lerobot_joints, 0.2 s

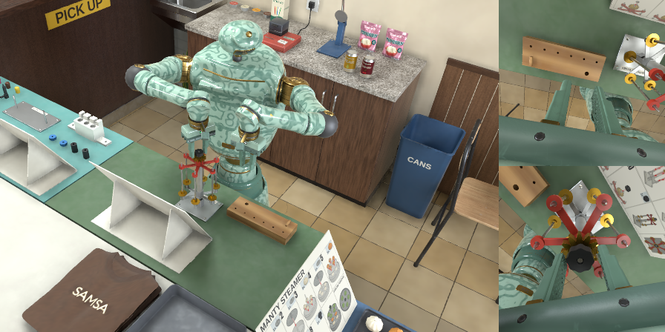R joints 119 12 -94 88 146 -113 62, 473 -11 268, -1 -1 -100, 77 -64 0, 42. L joints 110 36 -79 94 151 -137 97, 506 181 294, 0 2 -100, -26 -96 -2, 28. Torso joints 280. Base. Camera 1768 511 1356, -75 -19 -63, -29 95 6
{"right_j1.pos": 119.2, "right_j2.pos": 12.4, "right_j3.pos": -93.6, "right_j4.pos": 88.3, "right_j5.pos": 146.1, "right_j6.pos": -112.6, "right_j7.pos": 62.2, "right_grip.pos": 38, "left_j1.pos": 110.4, "left_j2.pos": 36.1, "left_j3.pos": -78.7, "left_j4.pos": 94.1, "left_j5.pos": 151.5, "left_j6.pos": -137.2, "left_j7.pos": 96.8, "left_grip.pos": 25, "t1.pos": 280.3, "forward.pos": 0.0, "left.pos": 0.0, "turn_left.pos": 0.0}

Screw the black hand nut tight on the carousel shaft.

{"right_j1.pos": 114.6, "right_j2.pos": 12.3, "right_j3.pos": -87.6, "right_j4.pos": 88.5, "right_j5.pos": 144.9, "right_j6.pos": -119.4, "right_j7.pos": 40.6, "right_grip.pos": 38, "left_j1.pos": 110.4, "left_j2.pos": 36.0, "left_j3.pos": -78.7, "left_j4.pos": 94.1, "left_j5.pos": 151.5, "left_j6.pos": -137.2, "left_j7.pos": 96.8, "left_grip.pos": 25, "t1.pos": 280.3, "forward.pos": 0.0, "left.pos": 0.0, "turn_left.pos": 0.0}
